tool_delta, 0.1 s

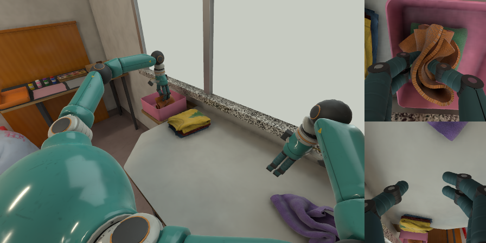R 275 464 414, -16 94 29, -70 10 -71, 49, tips 0 -33 145, 12 32 146, -12 33 146. L -149 486 983, 1 100 0, -64 0 76, 5, tips 0 11 144, 12 -10 146, -12 -13 145. Base. Camera 598, -4 56 83, 100 8 0

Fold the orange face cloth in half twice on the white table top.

R500500500500500500501i500500500m500500500 L500503489500500500496t500491496i500507497m500506498 B500500500
